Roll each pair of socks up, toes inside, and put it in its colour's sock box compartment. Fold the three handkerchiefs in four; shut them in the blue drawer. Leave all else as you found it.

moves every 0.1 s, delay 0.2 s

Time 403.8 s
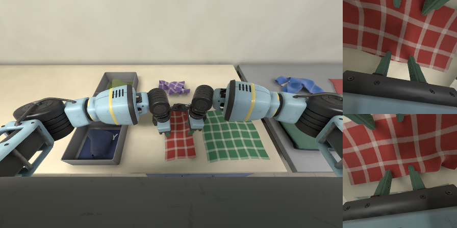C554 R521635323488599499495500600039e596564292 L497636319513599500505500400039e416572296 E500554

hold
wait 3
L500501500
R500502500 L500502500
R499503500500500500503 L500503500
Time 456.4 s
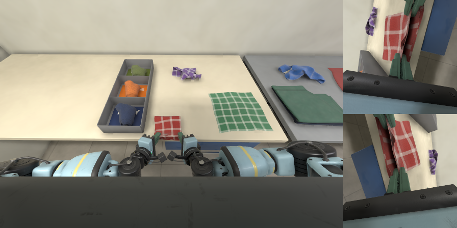C554 R510634316474545585500412547002e600594272 L486634315536543583500589454002e390597264 E500554

R500501493 L500502492
R500501494 L500502494
L500502496499500501500
hold
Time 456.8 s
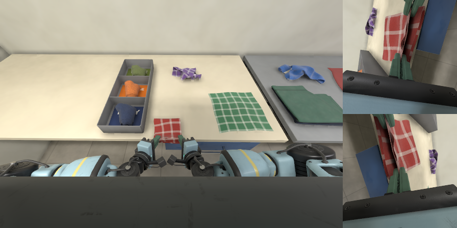C554 R510634313474545585500412547002e600595271 L486634311536543583500589454002e390598262 E500554

hold
hold
hold
R500499498 L500500498
R500499495500501501500 L500499496500499500500
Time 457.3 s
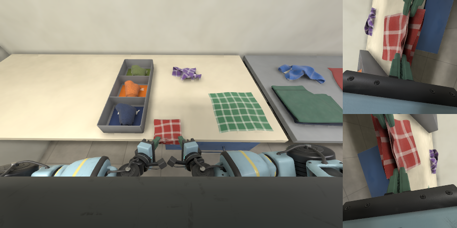C554 R510634312474545585500412547002e600595271 L486635310536544582499588453002e390598262 E500554

R500499496 L500499496
hold
hold
hold
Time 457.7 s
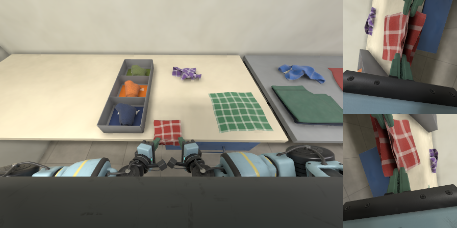C554 R510634311474545585501412547002e600595270 L486634309535544583499588453002e390599261 E500554

R500499500500500500510 L500499501500500500510e499496504
R500498500 L500497502e499496504
R500497501 L500496502e498498502
R500497501500499500506 L500497501499500500506e498499501
R500497501 L500497501e498498502
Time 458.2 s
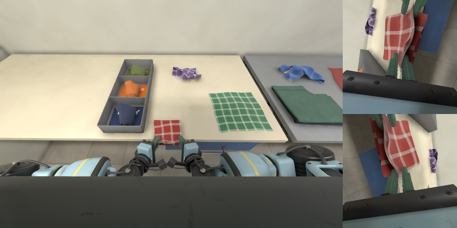C554 R510633311474545585501412547012e600595271 L486634310535544583499588453012e390598263 E500554

R500497501 L500497501500500499500
hold
hold
hold
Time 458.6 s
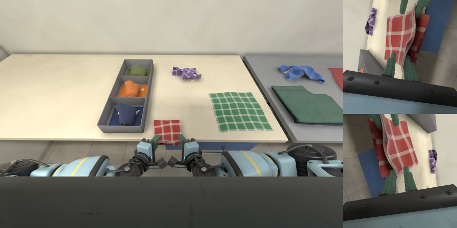C554 R510632312473545585501412547018e600594271 L486632310536544582500588453018e389598263 E500554

R500500496e499499502 L499500497
R501500493500500499504 L498500493500500501504
R502500490 L497500488
R504500487500501500503 L496500485500500501503
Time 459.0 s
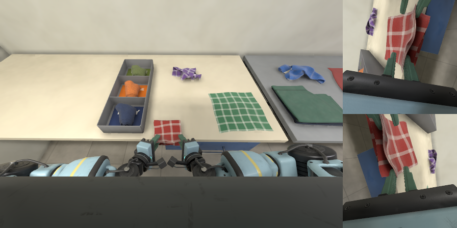C554 R510632311473545585501412547018e600594271 L486632309536544582500588453018e389598263 E500554

R505499485499501500500 L496499484499500501500
R505498485497502499503 L495498484497499501503
R505496485496502499500 L495496485496498500500
R505495485496501499500 L494495486497498501500
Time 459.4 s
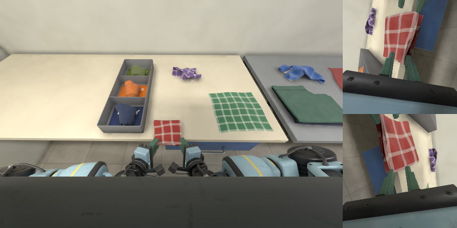C554 R512632305475546585501412548028e601596269 L484632303535546582498588452028e387598259 E500554

R505495488497501499500 L495495489498499501500
R504496492 L497496492498499500500
R502498496 L498498496
L499499499
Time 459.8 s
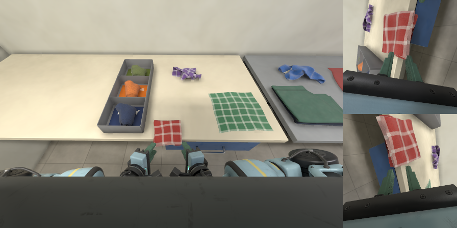C554 R514630299477551583501415552028e602597268 L482630297533550580499585448028e386599257 E500554

R500500500
hold
R500499500499501500500
R501497500497503500500e496499505 L499497501497498500500e503498506
R502494501495505500503 L497493503495495500503
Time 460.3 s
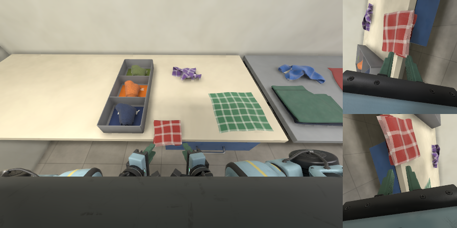C554 R514629298477551583501415553028e602597267 L481629297532550580499585447028e386599257 E500554

R503490502493507501500 L495489505492492500500
R504487501490509501500 L494487505490489500500
R505485501489511501500 L494486504489488500500
R505485501489511501500 L494486504489488500500
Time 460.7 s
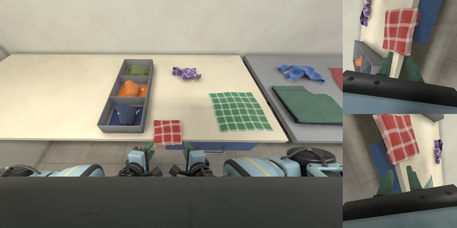C554 R515627299482556581505419558031e600596269 L480627298527556578503581441031e388598260 E500554

R505486501489511501500 L493485505489488500500
R505486501489511501504 L493485505489488500504
R504485500489510502500e487499509 L494485504488488500500
R504486500489510502500e489489517 L494485503489488500500
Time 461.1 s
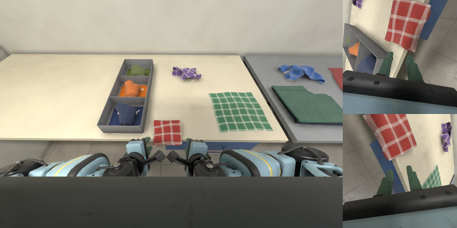C554 R517620299493569572517430569031e595597272 L477620300513568572514570430031e394600265 E500554

R502488500491508501500e493472528 L495488503491490500500
R502490501493507500500e496461532 L498490503493493499500e508491515
R503492500494506500500e498468524 L499492502494495499500e498467532
R504493500494506500500e498478515 L497492502494494500500e494453540
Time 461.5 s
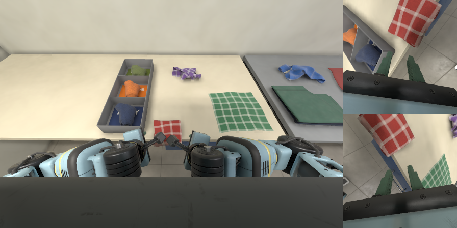C554 R518614299501580560530442576035e591588282 L474614301502580560527558423035e402599272 E500554

R503493500494506501500e498483511 L494492503494493501500e496462529
R502493500495505501500e498486508 L496494502495494500500e500480515
Re499493504 L498497500497497500500
hold
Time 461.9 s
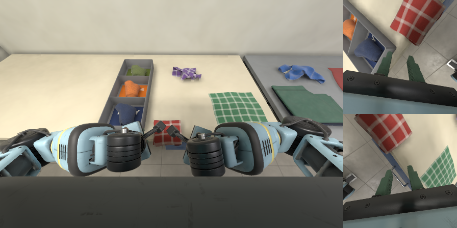C554 R520611299505584554536448577035e590581287 L473611302497584554533552421035e401586283 E500554

hold
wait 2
B500498500
B501495500
B502492500
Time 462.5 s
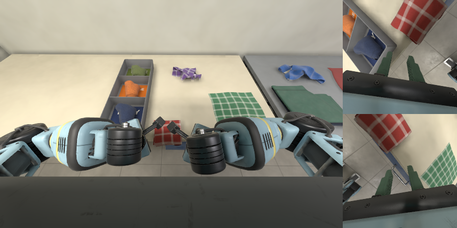C554 R520610299506585552538450578035e590579288 L473610302496585552535550421035e402584284 E500554

B503489500
B503486500
B503483500
B504481500
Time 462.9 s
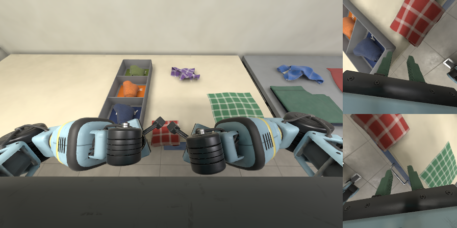C554 R520610299506585552538450578035e591579288 L473610302496585552535550421035e402584284 E500554

B504479500
B505476500
B506473500
B506471500
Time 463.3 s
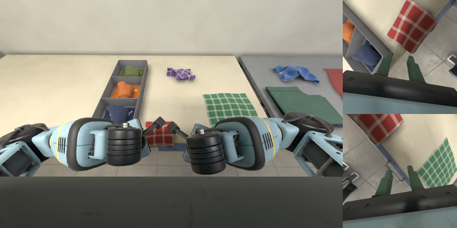C554 R520610299506585552538450578035e590579288 L473610302496585552535550421035e401584284 E500554

B506470500
B507468500
B507466500
B507464500
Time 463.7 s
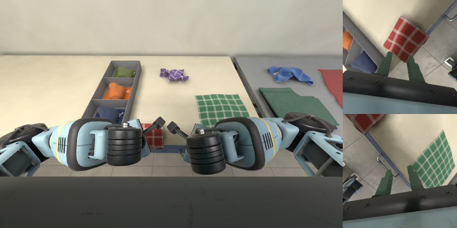C554 R520610299506585552538450578035e590579288 L473610302496585552535550421035e401584284 E500554

B508463499
B508462499
B508461500
B508461500
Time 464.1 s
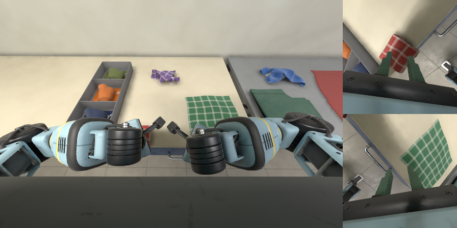C554 R520610299506585552538450578035e592579289 L473610302496585552535550421035e403584285 E500554

B508461500
B508460500
B509460500
B509460500
